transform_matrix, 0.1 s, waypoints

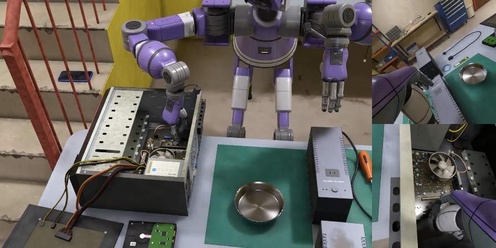R 463 -266 68, -38 32 -86, 67 -55 -50, 0, tips 32 78 94, 28 110 121, 6 40 64, -10 37 59. L 551 176 309, 0 0 -100, -100 0 0, 96, tips 15 12 123, 21 -106 124, 4 -106 125, -13 -107 122. Camera 1593 -17 1194, -70 -15 -70, -15 99 -7
right matrix: 0.640 0.665 -0.385 0.463 0.769 -0.553 0.322 -0.266 0.002 -0.502 -0.865 0.068; gripper: 0.000; thumb: 0.032 0.078 0.094; index: 0.028 0.110 0.121; middle: 0.006 0.040 0.064; ring: -0.010 0.037 0.059
left matrix: 0.001 -1.000 -0.001 0.551 -1.000 -0.001 0.000 0.176 0.000 0.001 -1.000 0.309; gripper: 0.096; thumb: 0.015 0.012 0.123; index: 0.021 -0.106 0.124; middle: 0.004 -0.106 0.125; ring: -0.013 -0.107 0.122

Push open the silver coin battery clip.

right matrix: 0.640 0.666 -0.384 0.463 0.769 -0.552 0.323 -0.265 0.003 -0.502 -0.865 0.060; thumb: 0.033 0.078 0.095; index: 0.029 0.111 0.121; middle: 0.005 0.040 0.065
